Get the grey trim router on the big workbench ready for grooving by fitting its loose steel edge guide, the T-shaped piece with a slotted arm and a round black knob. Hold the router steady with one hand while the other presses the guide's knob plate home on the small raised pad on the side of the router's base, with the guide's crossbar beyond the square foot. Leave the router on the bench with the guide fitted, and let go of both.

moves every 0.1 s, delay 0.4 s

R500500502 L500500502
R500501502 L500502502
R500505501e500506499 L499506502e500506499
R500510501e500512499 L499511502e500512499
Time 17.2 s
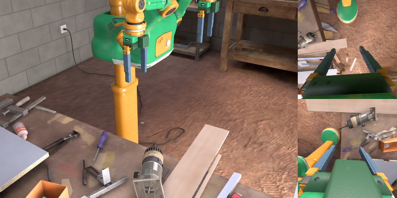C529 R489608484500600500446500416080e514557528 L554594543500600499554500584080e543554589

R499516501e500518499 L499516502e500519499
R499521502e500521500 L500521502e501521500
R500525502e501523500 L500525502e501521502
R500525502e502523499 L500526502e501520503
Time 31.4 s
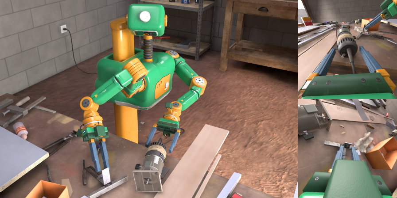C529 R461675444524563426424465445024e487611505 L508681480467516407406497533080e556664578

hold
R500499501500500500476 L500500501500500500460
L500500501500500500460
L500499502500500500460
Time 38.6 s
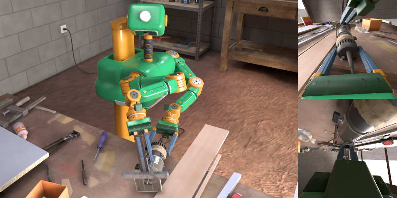C529 R498666444522554419598486517017e526632523 L507681477467516407406497533070e553663576

hold
hold
hold
hold
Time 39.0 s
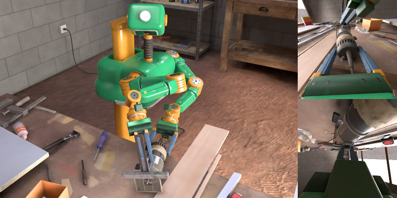C529 R498666444522553418598486517017e526632523 L507681477467516407405497533070e553664576

R499498501501500500500
R499497501
hold
hold
R499498500
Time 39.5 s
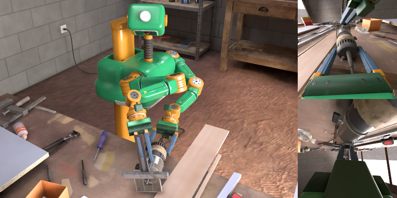C529 R498666444522554419598486517017e526632523 L507681477467516407406497533070e553664576

R499500500500500499530 L500500500501499500511
hold
hold
hold
hold
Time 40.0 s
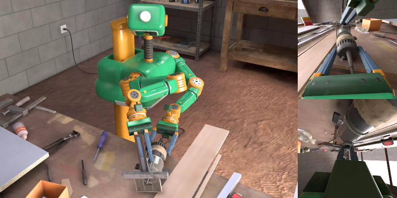C529 R498666444522555419598486517017e526631522 L507681477467516407406498533070e553664576

L499500501
hold
hold
hold
R500497504 L501498505
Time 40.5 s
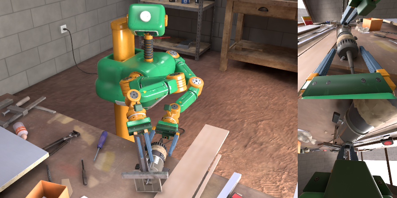C529 R497666444522555419598486517025e526631522 L507681477468517407405497532080e553663575

R499496506 L502498509
R498493511 L505496515
R496489515 L507494521
R495484518 L509490526
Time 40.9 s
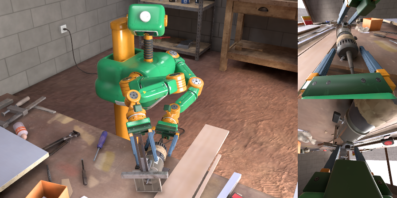C529 R497666444522555419598485517047e526631522 L507681477468517407405497532080e553663576

R495480519 L510487530
R494474521500501500500 L511482533
R494468522 L511480533
R494466521e498490508 L508482527
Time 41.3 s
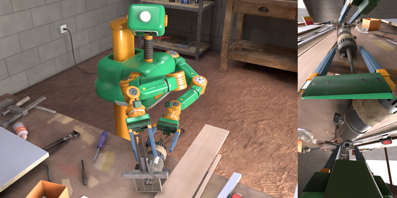C529 R497663447522555419598486517047e526629524 L509680483468517407405497532080e559662579

R494467519e499497500 L505487518
R496476514e498499498 L503494508
R498485509e498499498
R499492505e499500498 L500499501
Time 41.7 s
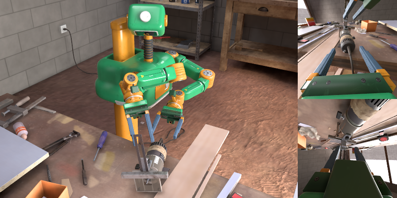C529 R494653456521555419598486516047e525623530 L514673496468517407405497532080e569657587

hold
R499499501
hold
hold
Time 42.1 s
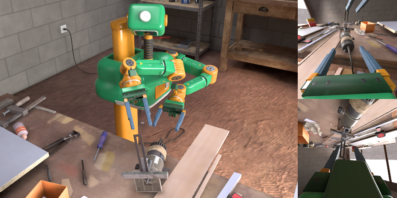C529 R493642462521555419598486516047e525622531 L515670500468517407405497532080e572654590

hold
hold
hold
hold
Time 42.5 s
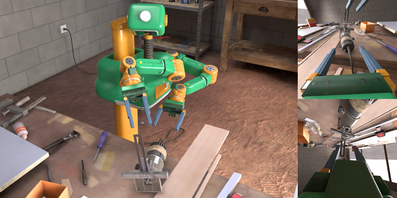C529 R493642462521555419598486516047e525622530 L515670500468517407405497532080e572654590

hold
hold
hold
hold
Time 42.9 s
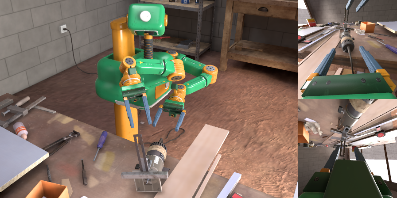C529 R493642462521555419598486516047e525622530 L515670500468517407405497532080e572654590

done
